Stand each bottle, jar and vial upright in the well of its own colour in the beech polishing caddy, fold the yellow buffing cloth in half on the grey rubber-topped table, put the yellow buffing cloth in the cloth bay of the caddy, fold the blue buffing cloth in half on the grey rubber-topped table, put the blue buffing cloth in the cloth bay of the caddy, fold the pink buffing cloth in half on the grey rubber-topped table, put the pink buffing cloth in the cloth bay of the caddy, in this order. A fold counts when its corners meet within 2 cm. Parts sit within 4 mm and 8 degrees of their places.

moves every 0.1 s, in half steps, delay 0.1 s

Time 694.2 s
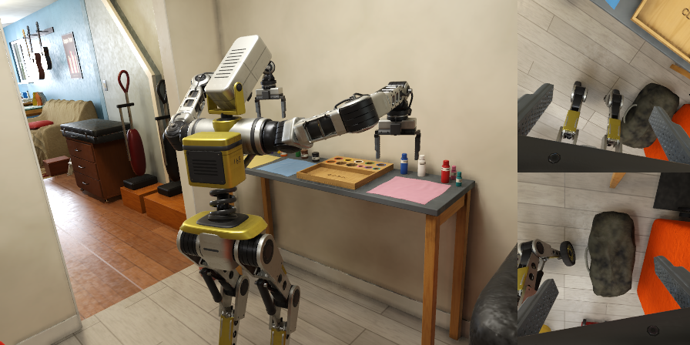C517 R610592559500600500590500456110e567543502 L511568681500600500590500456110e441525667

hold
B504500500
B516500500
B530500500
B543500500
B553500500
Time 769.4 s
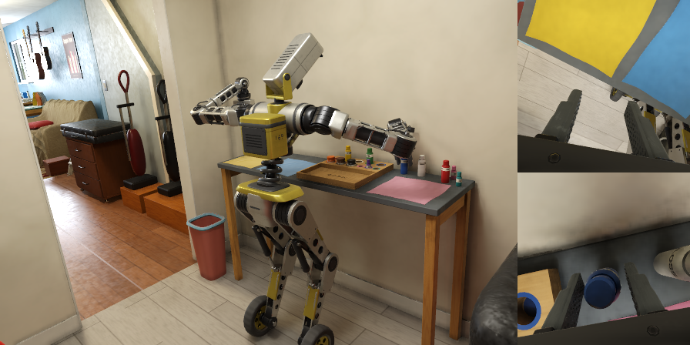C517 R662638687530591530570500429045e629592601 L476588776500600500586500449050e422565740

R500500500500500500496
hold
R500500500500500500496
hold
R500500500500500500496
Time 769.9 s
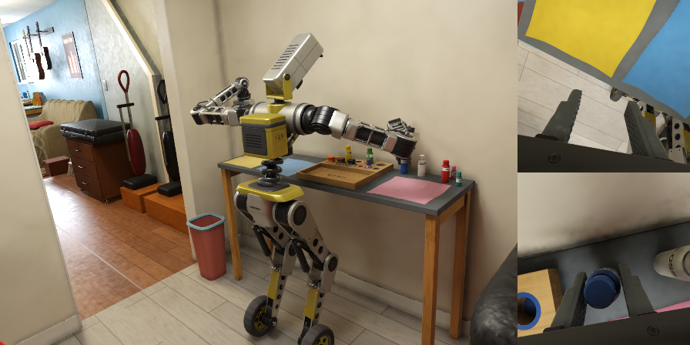C517 R662638687530591530570500429035e629592601 L476588776500600500586500449050e422565740

hold
R500500500500500500496
hold
R500500500500500500496
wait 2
R500488500
R498474499500500500505
R496452499e507480498
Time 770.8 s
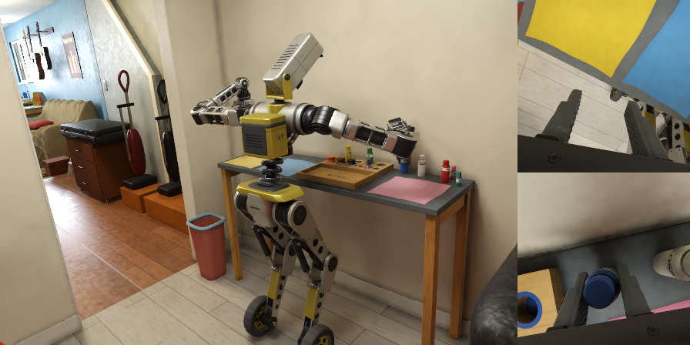C517 R662636687530591530570500429031e629591601 L476588776500600500586500449050e422565740

R489438501e510474501
R467446520
R443466544
R431486557
R429500558
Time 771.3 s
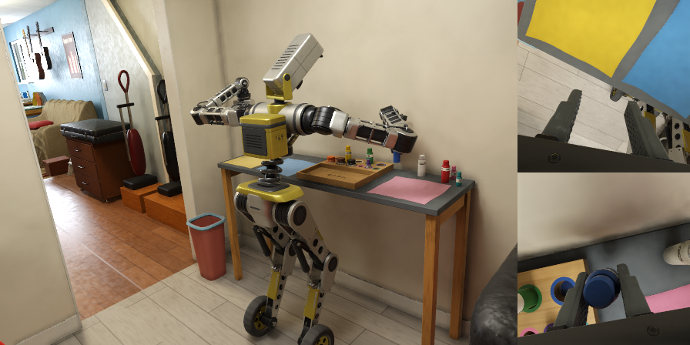C517 R653624693530591530570500429031e631588605 L476588776500600500586500449050e422565740

R438508548
R453512538
R472516523
R489518509
R498512501
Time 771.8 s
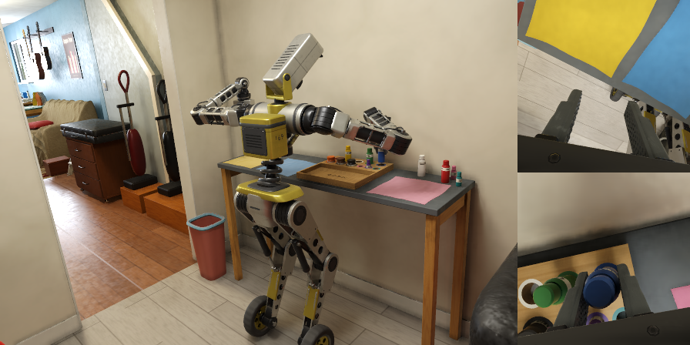C517 R641627704530591530570500429031e631593617 L476589776500600500586500449050e422565740

hold
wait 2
R500502500
R500506500
R500508500
R500508500
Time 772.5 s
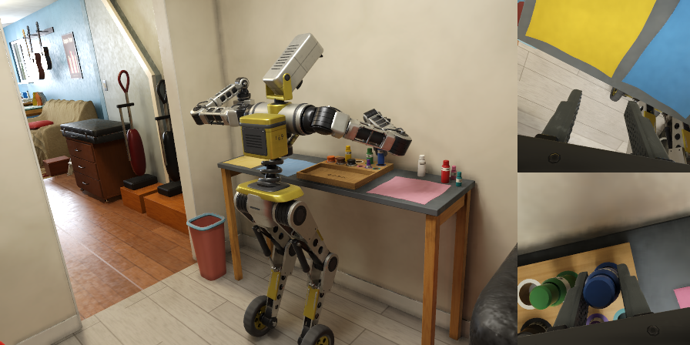C517 R640629704530591530570500429031e630594617 L476588776500600500586500449050e422565740

R500510500
R500512500
R500514500
R500516500
R500516500
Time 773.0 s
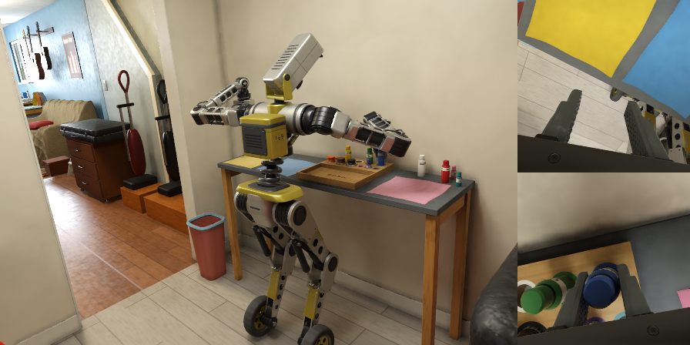C517 R641632704530591529570500429031e630595617 L476588776500600500586500449050e422565740

R500514500
R500510500
R500506500
hold
hold
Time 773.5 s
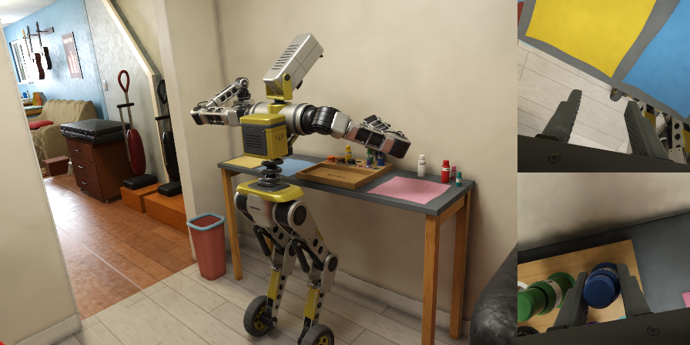C517 R641635704530591530570500429031e629596616 L476588776500600500586500449050e422565740

hold
R500500500500500500514
hold
hold
hold
R497496497
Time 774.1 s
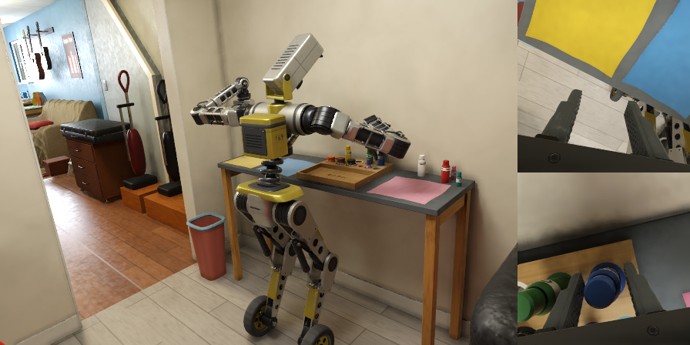C517 R641635704530591530570500429045e629596616 L476588776500600500586500449050e422565740

R492490491
R486478483
R478466477
R471456473
R469454470e508478481
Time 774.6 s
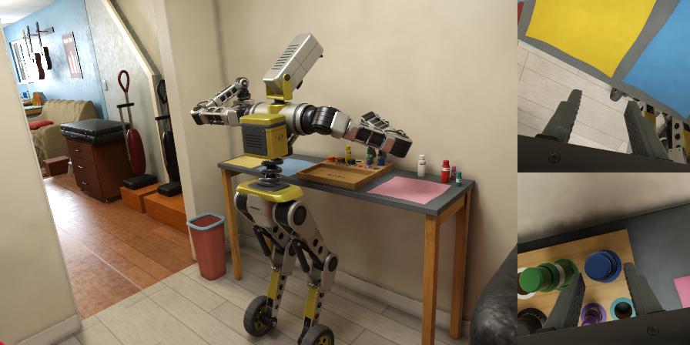C517 R636629700530591530570500429045e630595614 L476588776500600500586500449050e422565740

R474462474
R482476482
R490486491
hold
hold
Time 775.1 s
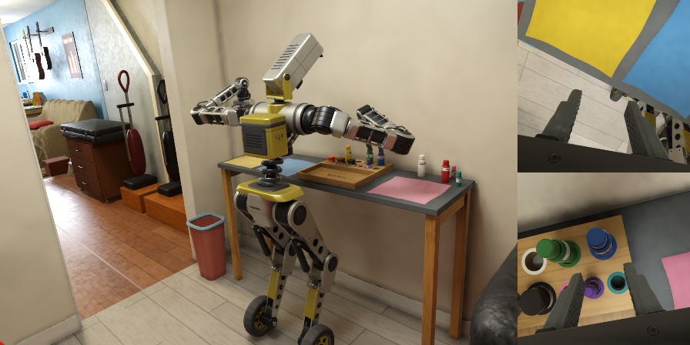C517 R631621695530591530570500429045e631591611 L476589776500600500586500449050e422565740

hold
R510500493
R523498480
R538496463
R554496451
R569496443
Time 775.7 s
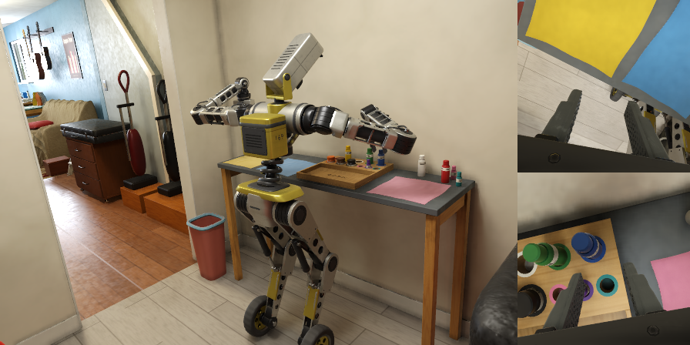C517 R636621690530591530570500429045e631589605 L476589776500600500586500449050e422565740

R580496440
R585500444
R589504451
R591510460
R589520468
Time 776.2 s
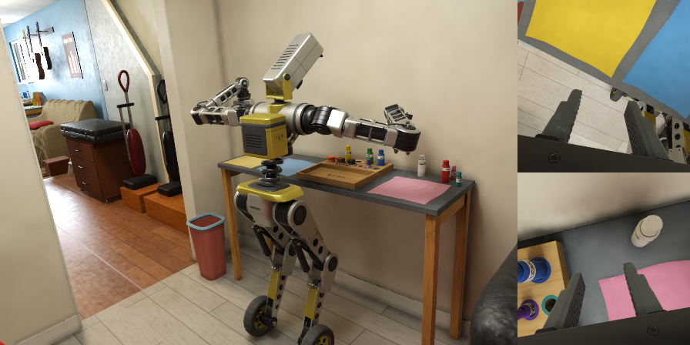C517 R658621675530591530570500429045e628582588 L476588776500600500586500449050e422565740

R573542486
R553560503
R532558511
R519546514
R509534511e502508513
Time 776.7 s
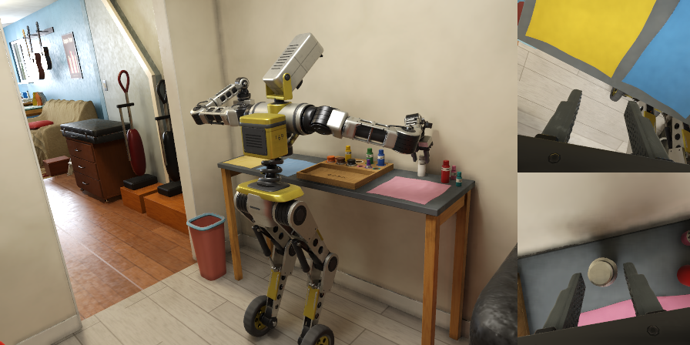C517 R676632672530591530570500429045e628585591 L476588776500600500586500449050e422565740

R506524508
R503510505
R499504502
hold
hold
R500500500500500500496
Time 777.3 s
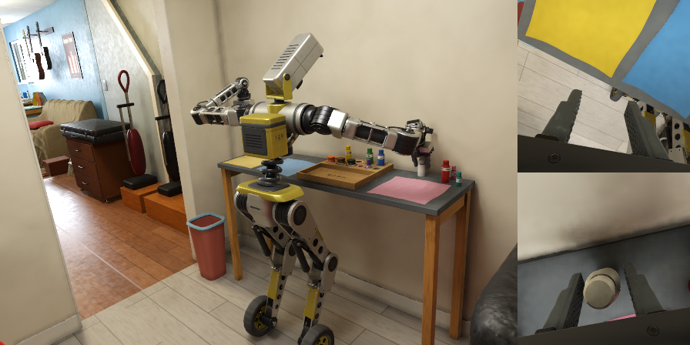C517 R677638673530591530570500429045e628587593 L476588776500600500586500449050e422565740

hold
R500500500500500500496
hold
R500500500500500500496
hold
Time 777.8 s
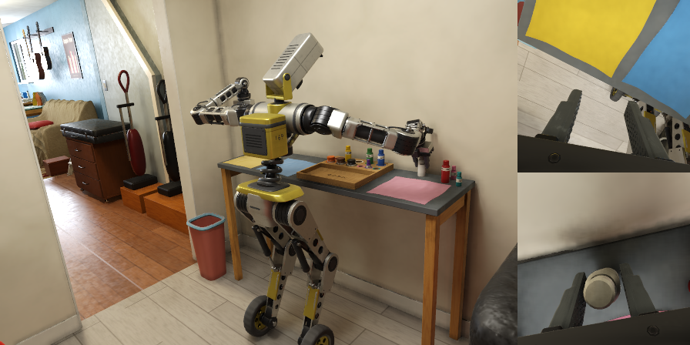C517 R677638673530591530570500429037e628587593 L476588776500600500586500449050e422565740

R500500500500500500496
hold
R500500500500500500496
hold
R500500500500500500496
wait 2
R498488499
R497472497
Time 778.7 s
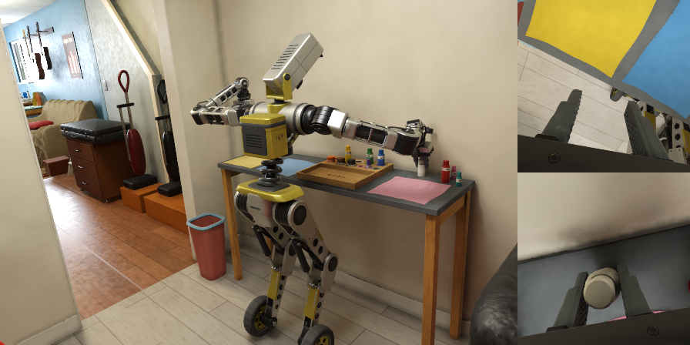C517 R677638673530591530570500429031e628587593 L476588776500600500586500449050e422565740

R491452495
R483436495
R458438502
R432450513
R417462520
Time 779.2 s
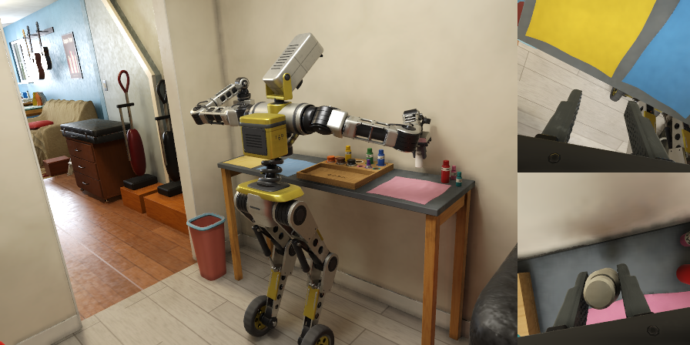C517 R672625673530591530570500429031e628583590 L476588776500600500586500449050e422565740

R412472522
R412476524
R412476529
R416482538
R421490550
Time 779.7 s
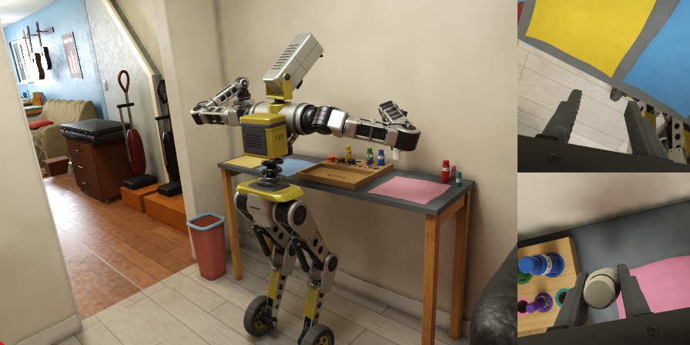C517 R648616679530591530570500429031e629583593 L476588776500600500586500449050e422565740

R426496562e512520579
R430498567
R432500568
R434500568
R434500568
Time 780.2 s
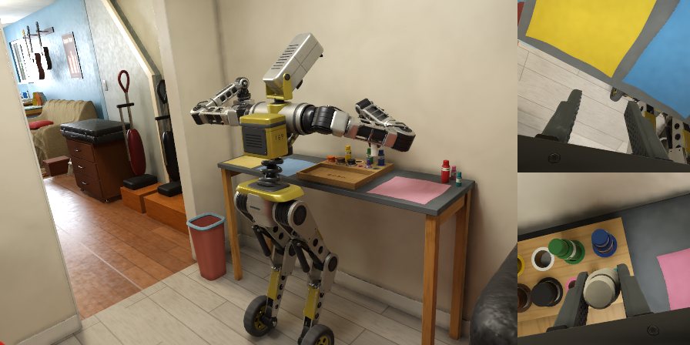C517 R628615696530591529570500429031e632589615 L476588776500600500586500449050e422565740

R434500570
R443502573e485492587
R459506576e488476576
R500518573e489484553
R536530563
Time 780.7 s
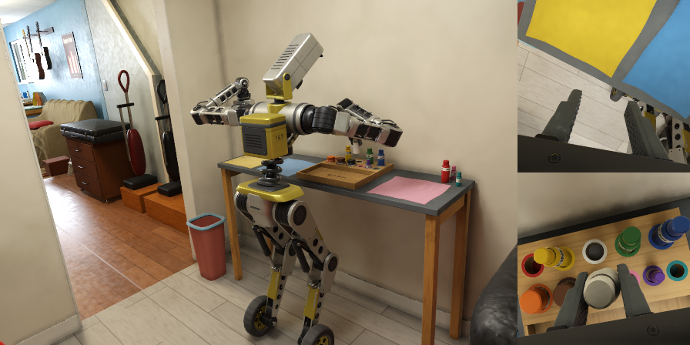C517 R612616716530591529570499429031e628589640 L476589776500600500586500449050e422565740

R538542540
R524548519
R510542507
R504528501
R501514498
